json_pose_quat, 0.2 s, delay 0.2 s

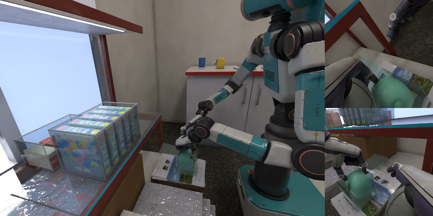R 415 11 175, -27 65 -71, 92 38 0, 93, tips 15 -37 105, 21 130 99, 4 132 103, -13 133 99, -32 124 76. L 458 154 152, -3 -4 -100, -90 43 1, 28, tips 15 -13 122, 15 -78 123, 7 -33 70, -8 -29 64, -17 -31 56. Camera 383 774 635, 27 -90 -35, -96 -27 -4
{"right": {"position": [0.415, 0.011, 0.175], "rotation": [0.316, -0.513, -0.769, -0.213], "gripper": 0.093, "thumb": [0.015, -0.037, 0.105], "index": [0.021, 0.130, 0.099], "middle": [0.004, 0.132, 0.103], "ring": [-0.013, 0.133, 0.099], "little": [-0.032, 0.124, 0.076]}, "left": {"position": [0.458, 0.154, 0.152], "rotation": [0.022, 0.532, -0.846, 0.008], "gripper": 0.028, "thumb": [0.015, -0.013, 0.122], "index": [0.015, -0.078, 0.123], "middle": [0.007, -0.033, 0.070], "ring": [-0.008, -0.029, 0.064], "little": [-0.017, -0.031, 0.056]}}

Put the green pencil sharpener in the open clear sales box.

{"right": {"thumb": [0.015, -0.038, 0.104], "index": [0.021, 0.130, 0.100]}, "left": {"position": [0.458, 0.154, 0.128], "gripper": 0.013, "thumb": [0.016, -0.032, 0.119], "index": [0.017, -0.060, 0.121], "middle": [0.007, -0.032, 0.070], "ring": [-0.008, -0.029, 0.062], "little": [-0.017, -0.031, 0.057]}}
